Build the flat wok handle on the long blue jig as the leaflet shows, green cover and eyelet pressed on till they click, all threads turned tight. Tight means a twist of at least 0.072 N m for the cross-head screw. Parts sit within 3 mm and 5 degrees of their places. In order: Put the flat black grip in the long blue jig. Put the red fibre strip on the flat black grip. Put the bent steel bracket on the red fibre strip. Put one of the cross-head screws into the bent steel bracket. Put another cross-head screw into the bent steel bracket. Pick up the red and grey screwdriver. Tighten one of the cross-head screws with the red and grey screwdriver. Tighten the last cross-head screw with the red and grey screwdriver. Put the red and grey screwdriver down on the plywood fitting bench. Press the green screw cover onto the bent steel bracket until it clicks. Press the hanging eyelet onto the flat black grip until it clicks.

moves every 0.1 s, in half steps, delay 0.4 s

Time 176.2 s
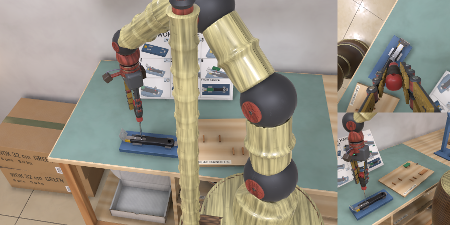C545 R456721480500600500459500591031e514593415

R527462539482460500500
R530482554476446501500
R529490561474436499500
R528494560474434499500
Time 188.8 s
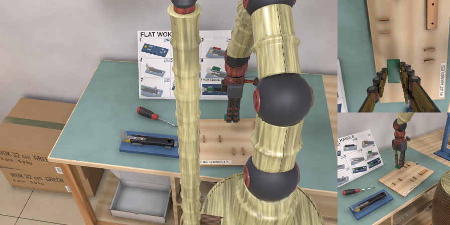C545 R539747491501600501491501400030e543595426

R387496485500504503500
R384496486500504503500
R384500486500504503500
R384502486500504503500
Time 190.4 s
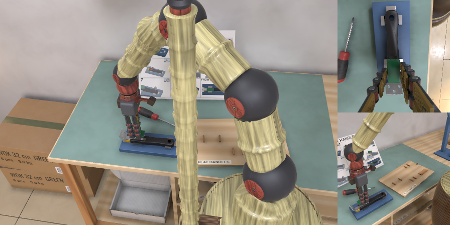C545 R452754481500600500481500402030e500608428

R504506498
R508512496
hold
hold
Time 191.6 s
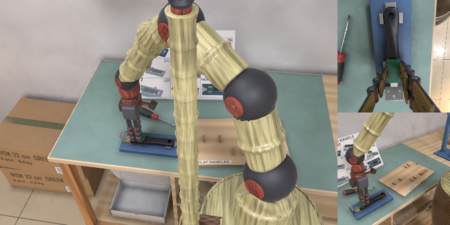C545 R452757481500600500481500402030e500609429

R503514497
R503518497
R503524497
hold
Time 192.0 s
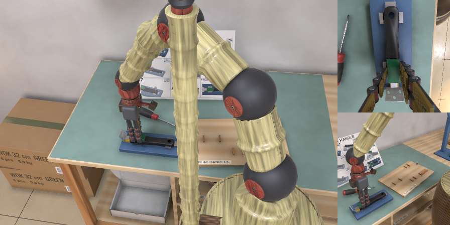C545 R452757481500600500481500402030e500610429

R503524497
hold
hold
R501510498
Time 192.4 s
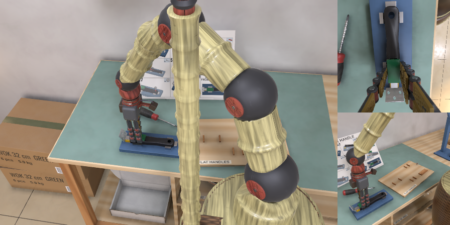C545 R452758481499600500481500402030e499611430

R501498498
R501492498
R500490497
hold
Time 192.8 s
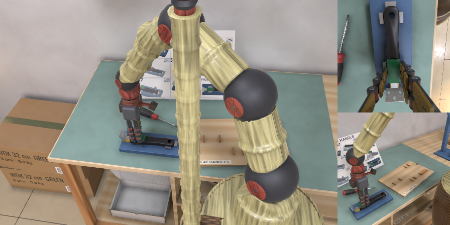C545 R452758481500600500481500402030e499611430

hold
R501492498
hold
hold
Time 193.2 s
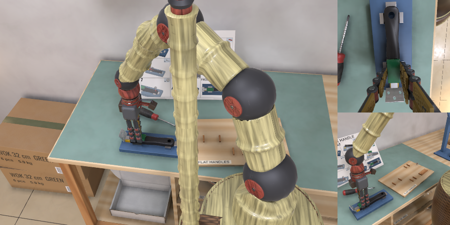C545 R452757481501600499481499402030e500610429

R501498498
R501502498
hold
hold
R500498497501500498512
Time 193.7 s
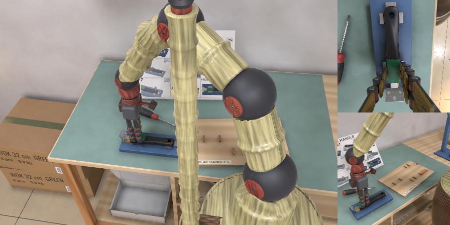C545 R452757481500600500481500402030e500610429

hold
hold
hold
hold
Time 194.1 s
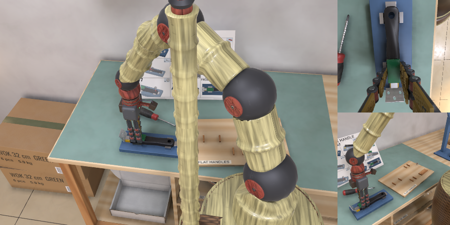C545 R452758481500600500481500402030e499610429

hold
hold
hold
R504466498500500500492
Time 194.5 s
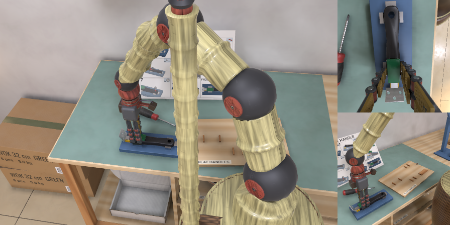C545 R452758481500600500481500402041e499610429

R511440499
R537440500
R568464497500502500500
R592480499
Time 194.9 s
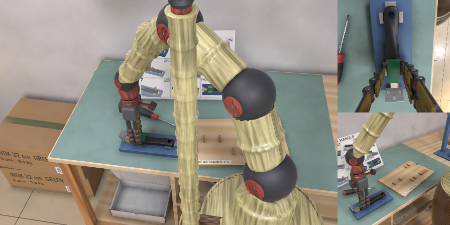C545 R452756481501600500481500402042e500609428

R607488501498504499500
R612490501
R612490501
R611490499501502498500
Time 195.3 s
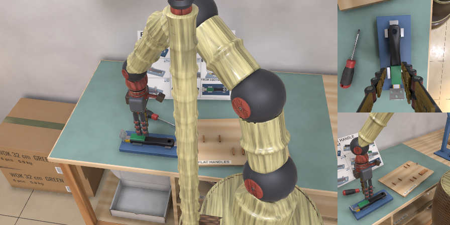C545 R465747481500600500480500402034e510601424

R611492499
R613492499500502497500
R614494502500504497500
R612496501
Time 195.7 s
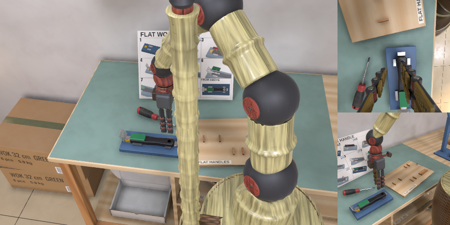C545 R489746482499600500478500402034e522596423

R612498501501502498500
R613500499501502498500
R612500501500502497500
R612502501500502497500
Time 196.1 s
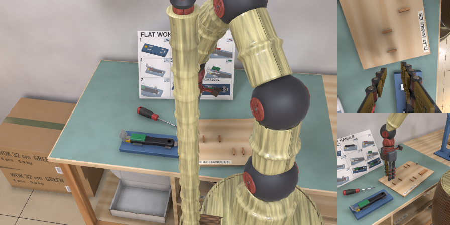C545 R513745482499600500476499403034e534593421

R611506502500504497500
R612508501
R612508501501502498500
R614508502501502498500
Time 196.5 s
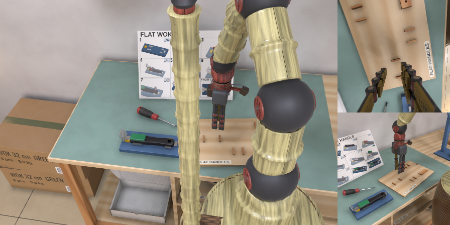C545 R537746483499600500474499403034e545592421

R614510502
R612510501501502496500
R611510499501504496500
R607512501
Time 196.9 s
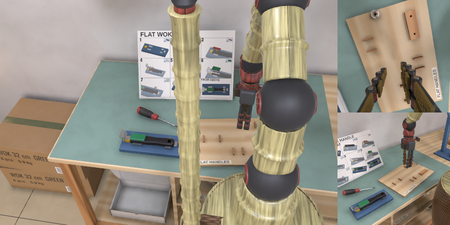C545 R558748483498600500473499404034e552593422

R595516502500502497500
R562530500
R528538500
R507528501
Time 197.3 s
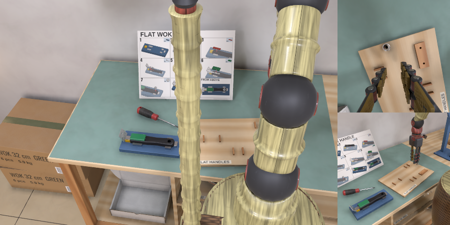C545 R585751483499600500471500404034e566597425

R501508498
hold
hold
R500510500
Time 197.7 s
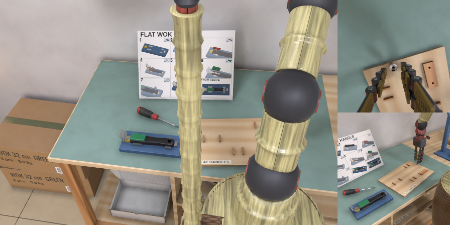C545 R594758484499600499470499405034e572602430

R499522502
R498522499502500501500
R498514499
R500506497
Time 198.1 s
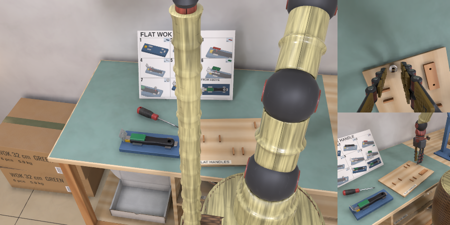C545 R594759484500600500470500405034e572602431

hold
hold
R500496497500502500475
hold
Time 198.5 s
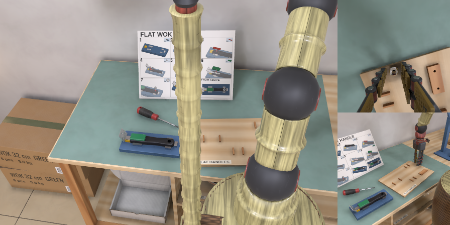C545 R593763484499600500470500405034e573604433

R498496499
hold
hold
hold
hold
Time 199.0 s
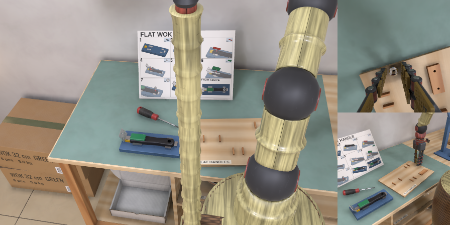C545 R593763484499600500469500405034e573604433

hold
hold
R498466499
R491436498
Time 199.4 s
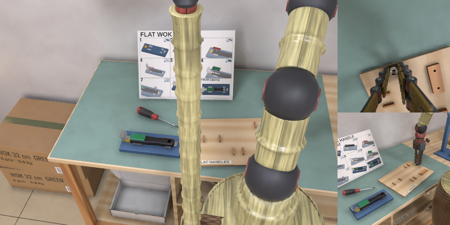C545 R593763484499600500469500405021e573604433

R459436496
R423456492498500499500
R399472493498502499500
R387478494
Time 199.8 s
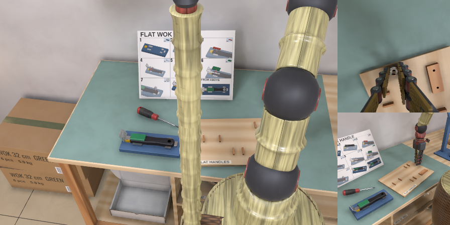C545 R593761484499600500469500405020e572603431

R383480490
R383480490500502503500
R383482490
R383486490499502504500
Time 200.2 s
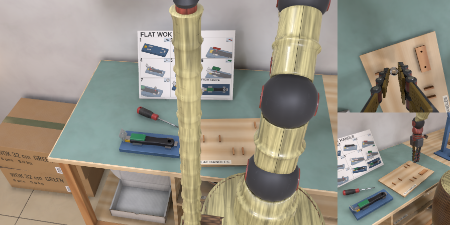C545 R579750483501600500469501405020e563596424

R383488490
R383490490499502504500
R383494490
R383498490500502503500
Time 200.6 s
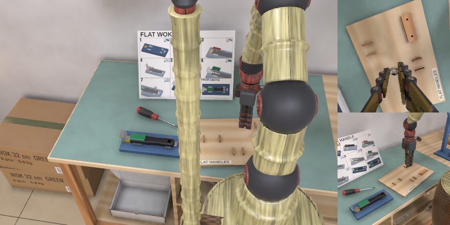C545 R550746481502600500467501405020e548592419

R383500490
R383502490499502504500
R381502492499502504500
R383504493
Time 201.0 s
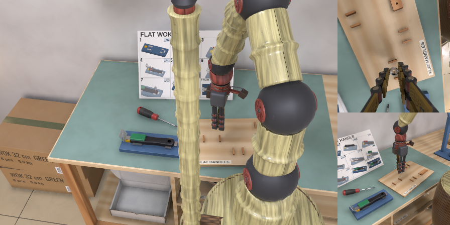C545 R528745479501600500466501406020e540592418

R387506491500502503500
R398512490
R433528493
R469540497
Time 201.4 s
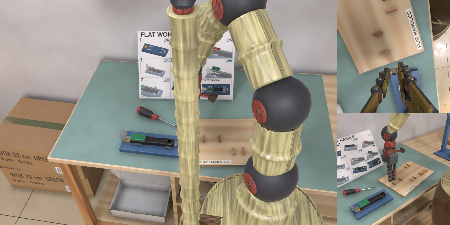C545 R503746477501600500465500406020e528594419

R491528498499502504500
hold
R501496498
hold
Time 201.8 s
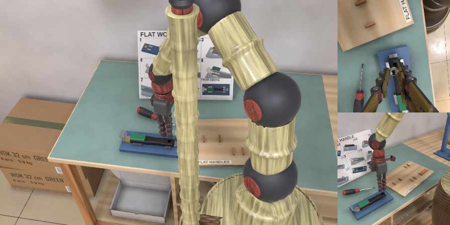C545 R482750476502600500464501407020e517598422

R501500498
R510504495
R519510490
R516506493
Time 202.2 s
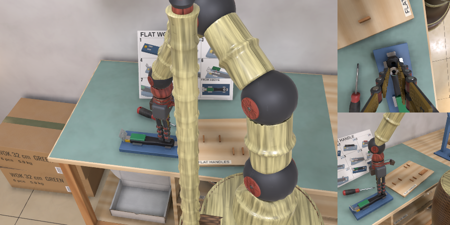C545 R481754476500600500463499407020e516600424

R508500496
hold
hold
R500500497503500500500
